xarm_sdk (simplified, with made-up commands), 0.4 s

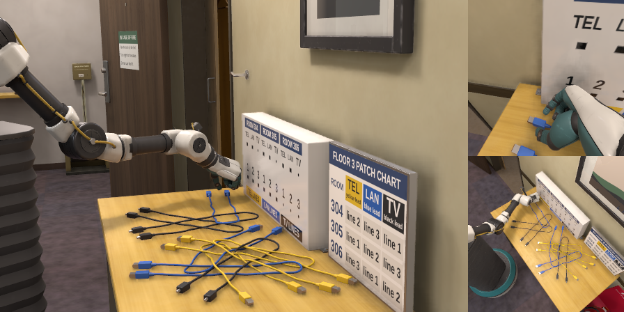R 675 -268 33, 34 42 -84, 78 -62 1, 15, tips 15 26 124, 15 68 125, 6 43 74, -10 40 66, -21 39 59. Base. Camera -635 -1648 496, 68 70 -19, 71 -70 -2
arm.set_servo_cartesian([675.2, -267.6, 32.8, 179.6, -33.0, 51.9])
arm.set_gripper_position(133)
arm.move_thumb(14.9, 25.7, 124.0)
arm.move_index(15.0, 68.0, 125.2)
arm.move_middle(6.2, 43.3, 74.4)
arm.move_ring(-9.7, 40.4, 66.0)
arm.move_little(-21.4, 39.0, 59.5)
base.move(0.0, 0.0, 0.0)

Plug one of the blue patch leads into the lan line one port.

arm.set_servo_cartesian([677.9, -267.8, 13.7, 179.4, -32.9, 52.5])
arm.set_gripper_position(131)
arm.move_thumb(14.8, 25.8, 124.7)
arm.move_index(14.6, 67.9, 125.2)
arm.move_middle(6.1, 43.3, 74.1)
arm.move_ring(-9.8, 40.5, 65.3)
arm.move_little(-21.3, 39.0, 59.6)
base.move(0.0, 0.1, 0.0)
